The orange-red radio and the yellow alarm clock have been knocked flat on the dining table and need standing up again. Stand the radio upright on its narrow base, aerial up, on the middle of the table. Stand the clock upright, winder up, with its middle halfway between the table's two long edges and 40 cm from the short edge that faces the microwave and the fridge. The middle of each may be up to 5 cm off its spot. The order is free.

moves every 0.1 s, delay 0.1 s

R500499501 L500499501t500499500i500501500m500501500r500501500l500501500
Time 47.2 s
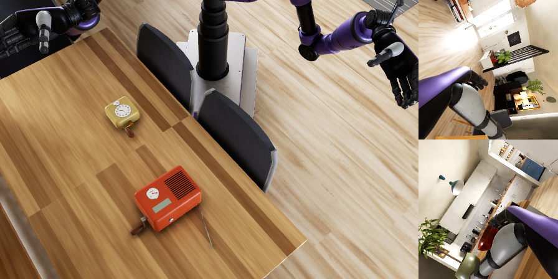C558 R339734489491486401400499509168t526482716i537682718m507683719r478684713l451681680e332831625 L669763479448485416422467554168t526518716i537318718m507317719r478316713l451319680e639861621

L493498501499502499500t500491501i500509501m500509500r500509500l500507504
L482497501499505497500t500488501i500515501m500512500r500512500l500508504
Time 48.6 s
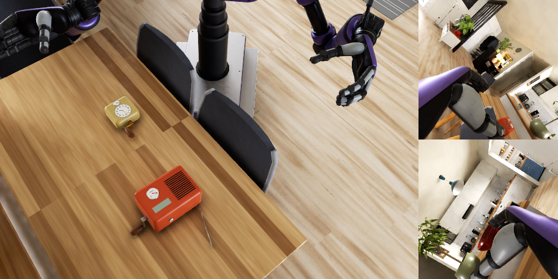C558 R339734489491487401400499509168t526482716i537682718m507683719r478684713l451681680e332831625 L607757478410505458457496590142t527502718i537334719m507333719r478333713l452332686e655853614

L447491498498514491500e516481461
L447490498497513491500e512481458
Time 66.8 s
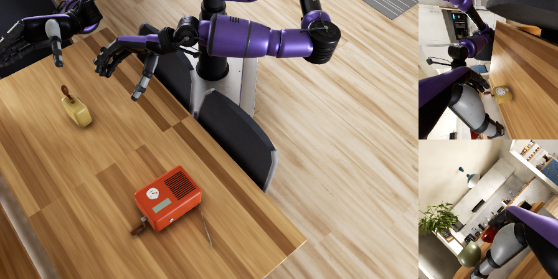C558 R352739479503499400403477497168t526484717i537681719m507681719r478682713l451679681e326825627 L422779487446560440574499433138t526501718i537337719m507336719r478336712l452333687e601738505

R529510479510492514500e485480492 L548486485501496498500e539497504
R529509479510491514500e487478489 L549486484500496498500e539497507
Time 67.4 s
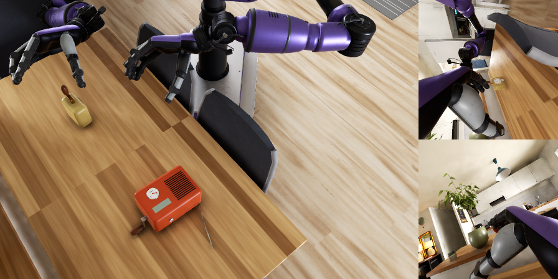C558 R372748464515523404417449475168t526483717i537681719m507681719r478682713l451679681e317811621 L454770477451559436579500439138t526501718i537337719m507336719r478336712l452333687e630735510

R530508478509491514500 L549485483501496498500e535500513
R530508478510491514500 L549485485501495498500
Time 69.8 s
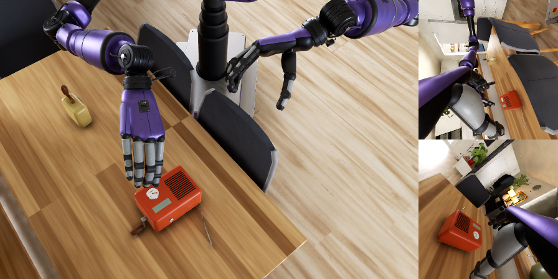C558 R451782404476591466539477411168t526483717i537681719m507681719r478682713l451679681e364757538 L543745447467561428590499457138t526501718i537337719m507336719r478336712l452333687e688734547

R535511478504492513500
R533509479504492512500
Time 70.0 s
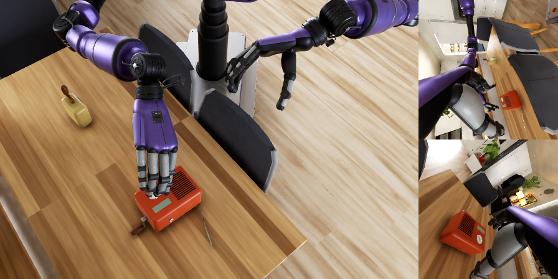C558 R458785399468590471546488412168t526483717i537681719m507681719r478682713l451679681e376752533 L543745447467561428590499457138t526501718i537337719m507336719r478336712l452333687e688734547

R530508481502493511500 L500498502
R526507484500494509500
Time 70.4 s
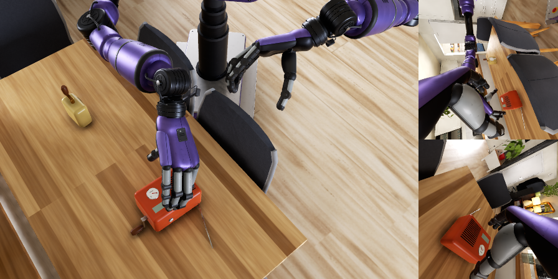C558 R469789391455586477554506416168t526483717i537681719m507681719r478682713l451679681e402744526 L543745447467561428590499457138t526501718i537337719m507336719r478336712l452333687e688734547

R511502494498497503500
R506500498
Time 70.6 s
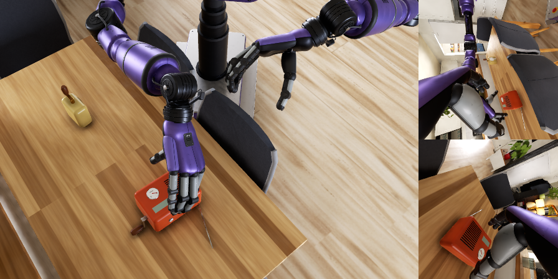C558 R471790389452585478556510418168t526483717i537681719m507681719r478682713l451679681e410742525 L543745447467561428590499457138t526501718i537337719m507336719r478336712l452333687e688734547

hold
hold
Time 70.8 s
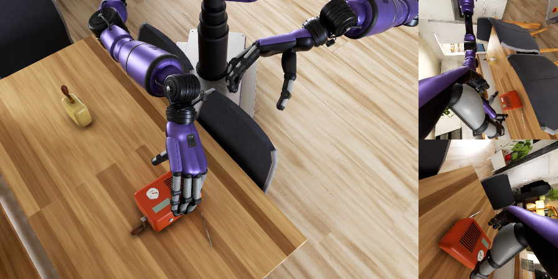C558 R472790388452584476556509418168t526483717i537681719m507681719r478682713l451679681e412742525 L543745447467561428590499457138t526501718i537337719m507336719r478336712l452333687e688734547

hold
R499506500t500501500i500497501r500496500l500497502
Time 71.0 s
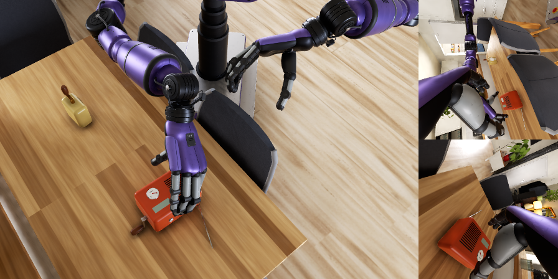C558 R472790388452584475557507418168t526483717i537681719m507681719r478682713l451679681e410743525 L543745447467561428590499457138t526501718i537337719m507336719r478336712l452333687e688734547

R496512499t500508502i500494502m500498500e509509500
R493519498t500504501i500497501m500499500e507510500
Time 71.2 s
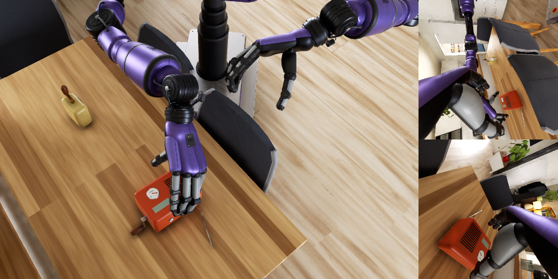C558 R472792388453584474557507418168t526485717i537679719m507681719r478679713l451678682e409744525 L543745447467561428590499457138t526501718i537337719m507336719r478336712l452333687e688734547

R492520498t500509502i500495501m500497500
R493518498t500498499i500501499
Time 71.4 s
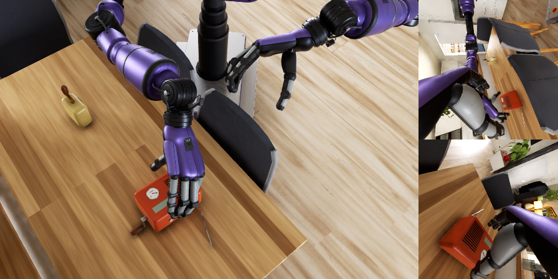C558 R470796387452584475557507418163t526489718i537676720m507680719r478678713l451675683e408745525 L543745447467561428590499457138t526501718i537337719m507336719r478336712l452333687e688734547

R495514499t500501500i500503499
R495511499t500495499i500503499m500499500
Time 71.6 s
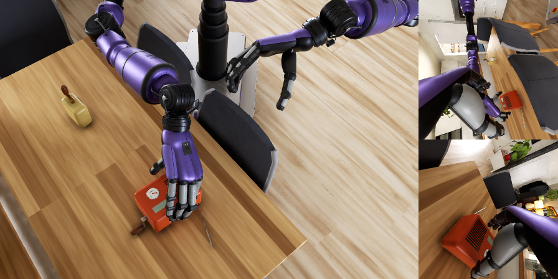C558 R469800386452584475557507418160t527490718i537676720m507678719r478678713l451675683e407747525 L543745447467561428590499457138t526501718i537337719m507336719r478336712l452333687e688734547

R496509500
R497508500
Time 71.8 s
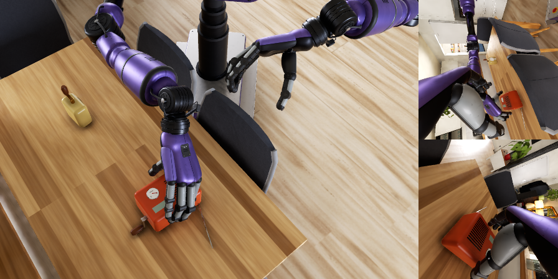C558 R468803386452584475557507418163t526488718i537677720m507678719r478678713l451675683e407749525 L543745447467561428590499457138t526501718i537337719m507336719r478336712l452333687e688734547

R498506501
hold
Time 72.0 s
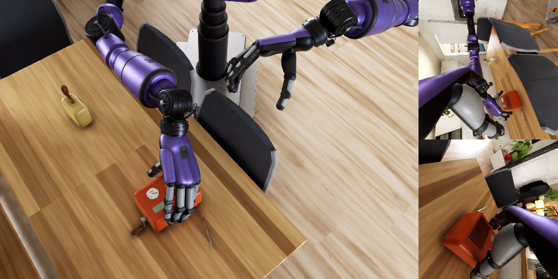C558 R467805385453584475557507418164t526487718i537677720m507677719r478678713l451675683e406750525 L543745447467561428590499457138t526501718i537337719m507336719r478336712l452333687e688734547

R500499502
hold
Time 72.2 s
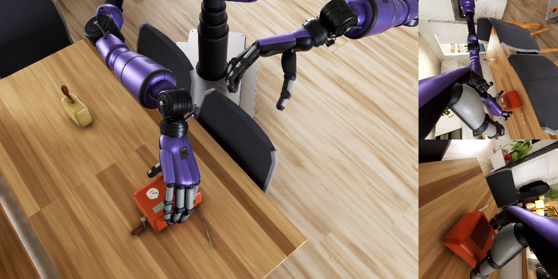C558 R467805385453584475557507418164t526487718i537677720m507677719r478678713l451675683e406751526 L543745447467561428590499457138t526501718i537337719m507336719r478336712l452333687e688734547

R501499501t500504500i500496500m500496500r500496500l500496502
Rt500512500i500488500m500488500r500488500l500490505
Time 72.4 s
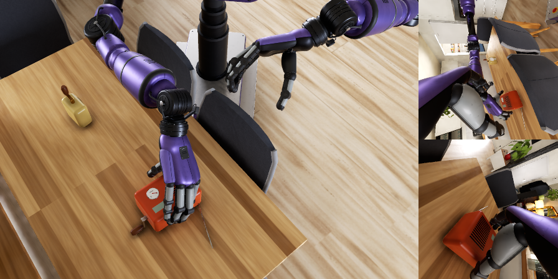C558 R467805385453584475557507418164t526487718i537677720m507677719r478678713l451675683e406751526 L543745447467561428590499457138t526501718i537337719m507336719r478336712l452333687e688734547

Rt500512500i500489500m500488500r500488500l500490505
Rt500510500i500490500m500488500r500488500l501490504
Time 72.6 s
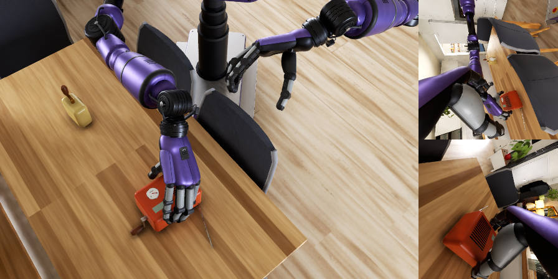C558 R467806385453584475557507418146t527496718i537667720m507669719r478669713l451667687e406751526 L543745447467561428590499457138t526501718i537337719m507336719r478336712l452333687e688734547

R500498502t500511500i500489500m500488500r500488500l501490504
Rt500503500i500499500m500499500r500496500l500501500
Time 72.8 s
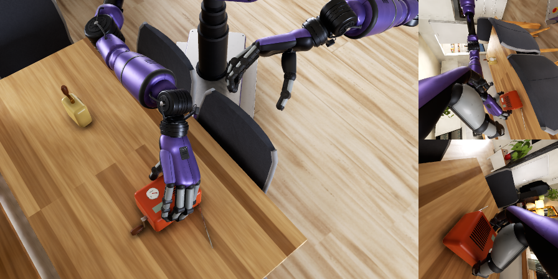C558 R467805385453584475557507418138t527500718i537663720m507664719r478662713l452660690e406751526 L543745447467561428590499457138t526501718i537337719m507336719r478336712l452333687e688734547

Rt500513502i500496501m500498500
Rt500525502i500492501m500497500r500499500
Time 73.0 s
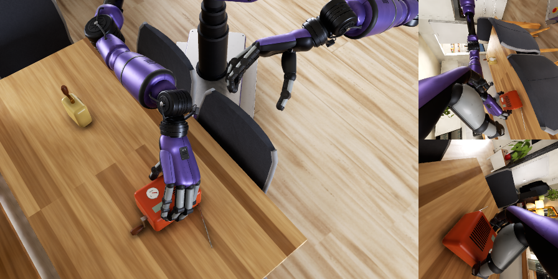C558 R467805385453584474557507418138t527499717i537663720m507663719r478660713l452660690e406751526 L543745447467561428590499457138t526501718i537337719m507336719r478336712l452333687e688734547

Rt500527501i500489501m500494500r500497500
R501495501t500526501i500488501m500493500l500502499
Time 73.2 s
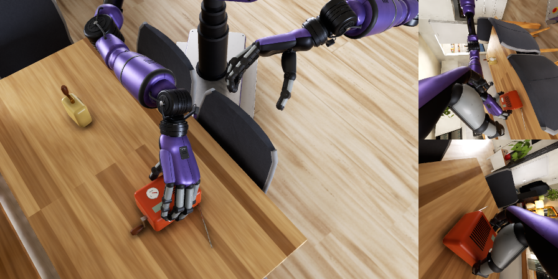C558 R467805385453584474557507418136t527501718i537663720m507664719r478661713l452660690e406751526 L543745447467561428590499457138t526501718i537337719m507336719r478336712l452333687e688734547

R501489501m500492500
R501480501t499525501i499487501r500496500
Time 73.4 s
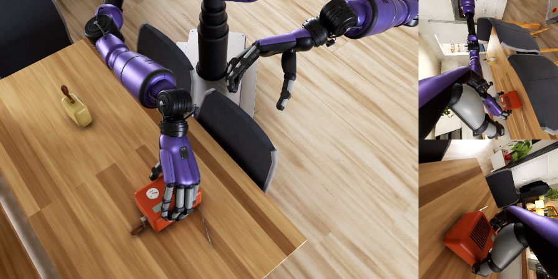C558 R467805385453584475557507418135t528502718i537663720m507664719r478661713l453659690e406751526 L543745447467561428590499457138t526501718i537337719m507336719r478336712l452333687e688734547

R501471502t497524501l499504499
R501469503
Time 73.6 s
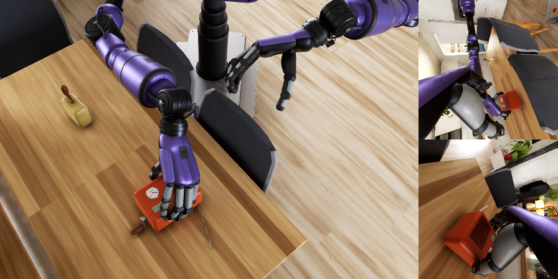C558 R467802385453584475557507418135t529503718i537664720m507664720r478660712l453658690e406750525 L543745447467561428590499457138t526501718i537337719m507336719r478336712l452333687e688734547

R502473504
R501484502
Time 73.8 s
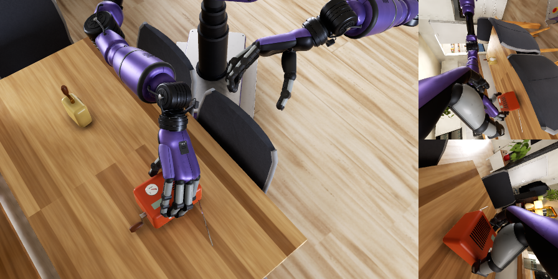C558 R467796385453584475557507418135t529502718i537664720m507664720r478660712l452662689e407747525 L543745447467561428590499457138t526501718i537337719m507336719r478336712l452333687e688734547

Rt495524500r501497500
R500496502
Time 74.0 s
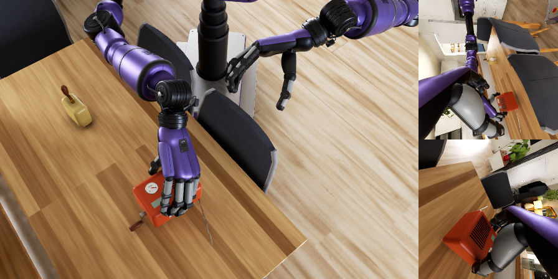C558 R467794385453584475557507418135t529502718i537664720m507664720r478660712l452662689e407745525 L543745447467561428590499457138t526501718i537337719m507336719r478336712l452333687e688734547

hold
hold
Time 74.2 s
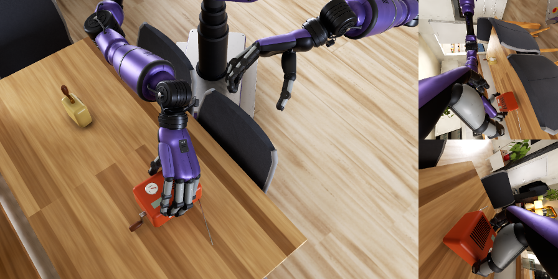C558 R467794385453584475557507418135t528503718i537664720m507664720r478660712l452662689e407745525 L543745447467561428590499457138t526501718i537337719m507336719r478336712l452333687e688734547

hold
R501494503
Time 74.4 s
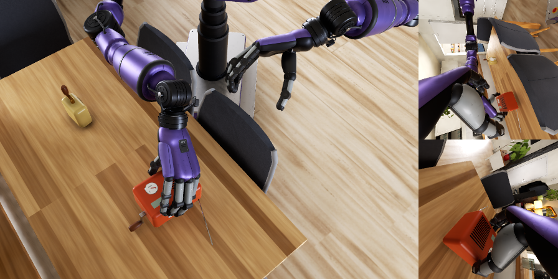C558 R467794385453584475557507418135t528503718i537663720m507664720r478660712l452662689e407745525 L543745447467561428590499457138t526501718i537337719m507336719r478336712l452333687e688734547

R501493504
hold
